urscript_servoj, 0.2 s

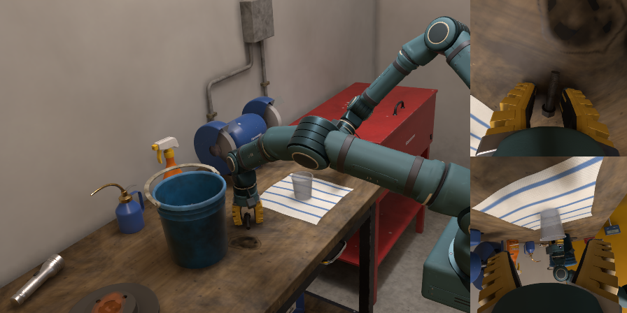R joints 21 41 6 99 -133 -44 54, 604 -169 112, 27 76 -59, -94 33 0, 81. L joints 5 67 14 61 -39 60 -28, 696 139 13, 0 -1 -100, 78 63 0, 35. Torso joints 160. Camera -59 1040 758, 60 -69 -41, -78 -61 -11
servoj([0.3578, 0.7139, 0.1108, 1.7233, -2.3142, -0.7607, 0.9404]) # right
rq_move(18) # right
servoj([0.0898, 1.1629, 0.2499, 1.0703, -0.6798, 1.0417, -0.4878]) # left
rq_move(153) # left
set_torso([0.160])

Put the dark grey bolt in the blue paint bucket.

servoj([0.3559, 0.7169, 0.1095, 1.7186, -2.3158, -0.7618, 0.9438]) # right
rq_move(19) # right
servoj([0.0879, 1.1740, 0.2433, 1.0602, -0.6859, 1.0379, -0.4870]) # left
rq_move(227) # left
